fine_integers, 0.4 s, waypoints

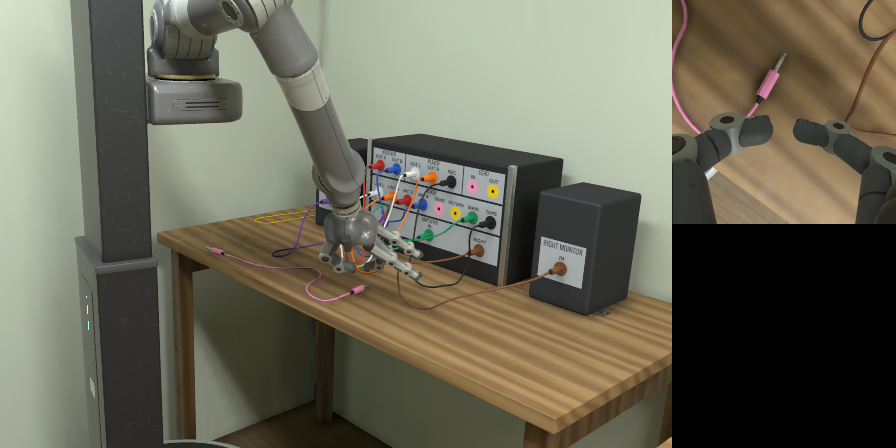R 378 -215 73, 39 30 -87, 76 -64 13, 17, tips 0 -22 157, 30 124 158, 0 18 159, -30 124 158. Camera -419 -1528 599, 47 84 -27, 88 -48 3
37802,-21535,7337,-26527,-12858,-7619,1650,0,-2178,15719,3034,12351,15783,0,1802,15870,-3034,12357,15809

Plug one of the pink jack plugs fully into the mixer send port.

38861,-20862,8306,-26997,-11182,-8695,2182,0,-2394,15804,3034,12506,15729,0,2150,15974,-3034,12472,15712
